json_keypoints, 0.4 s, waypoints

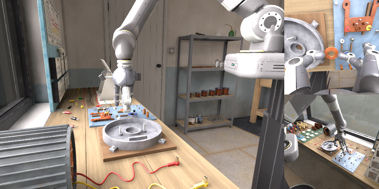R 570 122 63, 0 0 -100, 42 -91 0, 36, tips 0 -31 158, 30 102 174, 0 28 160, -30 100 174. Base. Camera 339 792 286, 23 -95 -22, -97 -23 0
{"arm": {"points": [569.5, 122.2, 183.1, 557.9, 147.2, 63.1, 581.4, 96.8, 63.2], "thumb": [0.0, -31.3, 158.5], "index": [30.3, 101.9, 173.5], "middle": [0.0, 27.7, 160.3], "ring": [-30.3, 100.1, 173.9]}, "base": [0.0, 0.0, 0.000]}

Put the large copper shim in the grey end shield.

{"arm": {"points": [520.3, 212.7, 189.0, 512.2, 231.6, 69.1, 526.7, 193.6, 69.0], "thumb": [0.0, -26.3, 155.5], "index": [30.3, 101.0, 174.0], "middle": [0.0, 18.2, 156.3], "ring": [-30.3, 96.1, 175.5]}}
